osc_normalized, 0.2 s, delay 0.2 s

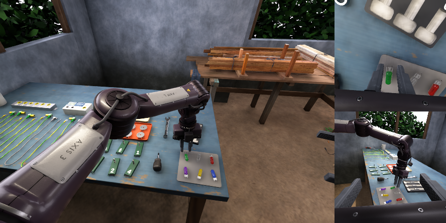R 467 -275 281, 19 98 -7, 97 -18 18, 110. L 603 71 34, -10 -3 -99, 35 -94 0, 24. Camera 140 22 579, 77 22 -60, 28 -96 0

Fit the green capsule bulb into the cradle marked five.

[0.000, 0.000, 0.000, 0.000, 0.000, 0.000, -1.00, -0.002, -0.001, -0.025, 0.000, 0.000, 0.000, 0.56]
